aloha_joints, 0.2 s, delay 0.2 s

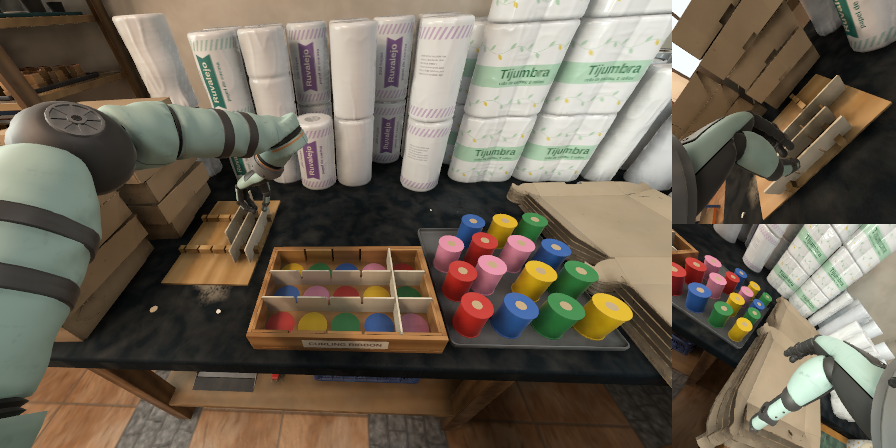R joints -34 82 77 126 125 -100 55, 350 -438 207, -1 0 -100, 100 0 -1, 81, tips 13 -10 103, 18 89 104, 3 90 105. L joints 119 51 -120 66 -120 115 -88, 617 335 93, -1 0 -100, 18 -98 0, 11, tips 13 -28 104, 18 -52 105, 4 -51 105. Torso joints 175. Base. Head 14 29. Camera 194 21 449, 73 21 -65, 24 -97 -5
[2.069, 0.887, -2.091, 1.156, -2.095, 1.999, -1.530, 0.14, 0.013, -0.028, 0.104, 0.018, -0.052, 0.105, 0.004, -0.051, 0.105, -0.589, 1.437, 1.343, 2.198, 2.188, -1.745, 0.952, 1.00, 0.013, -0.010, 0.103, 0.018, 0.089, 0.104, 0.003, 0.090, 0.105, 0.175, 0.000, 0.000, 0.000, 0.246, 0.502]

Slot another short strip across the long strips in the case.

[1.942, 0.869, -2.103, 0.823, -2.069, 1.875, -1.739, 0.14, 0.012, -0.027, 0.104, 0.018, -0.051, 0.105, 0.004, -0.051, 0.105, -0.589, 1.437, 1.343, 2.197, 2.188, -1.745, 0.952, 1.00, 0.013, -0.010, 0.103, 0.018, 0.089, 0.104, 0.003, 0.090, 0.105, 0.175, 0.000, 0.000, 0.000, 0.246, 0.502]
